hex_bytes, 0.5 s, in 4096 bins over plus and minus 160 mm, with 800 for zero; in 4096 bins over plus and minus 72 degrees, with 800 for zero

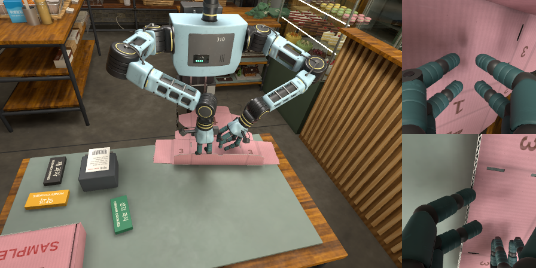R 53 679 642, 0 100 0, -20 0 98, 76, tips 19 0 129, 19 92 115, -19 92 115, -19 8 119. L 148 719 735, -53 85 -6, -82 -53 -20, 16, tips 19 15 131, 19 -18 132, -19 -15 131, -19 15 131. Base. Camera 776, 5 67 74, 100 -7 0

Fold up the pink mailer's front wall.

8098B476582C7C774B9F18047C08188005FD8D78005FD8D78006E58998527C47D5800800800AD980089280480077680480076E802800891801800800800
